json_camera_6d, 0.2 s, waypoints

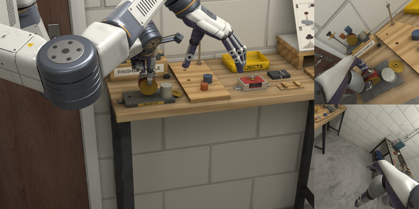R 124 -91 1075, 2 89 46, 100 3 -9, 96, tips 15 -12 123, 21 106 124, 4 106 125, -13 107 122, -28 104 102. L -31 -88 1651, 2 89 46, 21 44 -87, 28, tips 15 -25 124, 23 -68 125, 6 -68 125, -10 -42 56, -22 -42 51. Base. Camera 757, -2 -89 -46
{"right": {"position": [0.124, -0.091, 1.075], "rotation": [0.089, -0.459, 0.884, 0.996, 0.026, -0.087], "gripper": 0.096, "thumb": [0.015, -0.012, 0.123], "index": [0.021, 0.106, 0.124], "middle": [0.004, 0.106, 0.125], "ring": [-0.013, 0.107, 0.122], "little": [-0.028, 0.104, 0.102]}, "left": {"position": [-0.031, -0.088, 1.651], "rotation": [0.977, -0.113, 0.178, 0.210, 0.444, -0.871], "gripper": 0.028, "thumb": [0.015, -0.025, 0.124], "index": [0.023, -0.068, 0.125], "middle": [0.006, -0.068, 0.125], "ring": [-0.010, -0.042, 0.056], "little": [-0.022, -0.042, 0.051]}, "base": [0.000, 0.000, 0.000]}

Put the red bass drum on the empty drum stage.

{"right": {"position": [0.123, -0.091, 1.075], "rotation": [0.089, -0.459, 0.884, 0.996, 0.026, -0.087], "gripper": 0.096, "thumb": [0.015, -0.012, 0.123], "index": [0.021, 0.106, 0.124], "middle": [0.004, 0.106, 0.125], "ring": [-0.013, 0.107, 0.122], "little": [-0.028, 0.104, 0.102]}, "left": {"position": [-0.031, -0.085, 1.652], "rotation": [0.977, -0.113, 0.178, 0.210, 0.444, -0.871], "gripper": 0.013, "thumb": [0.018, -0.060, 0.111], "index": [0.021, -0.050, 0.120], "middle": [0.005, -0.052, 0.119], "ring": [-0.011, -0.042, 0.057], "little": [-0.021, -0.041, 0.052]}, "base": [0.000, 0.000, 0.000]}
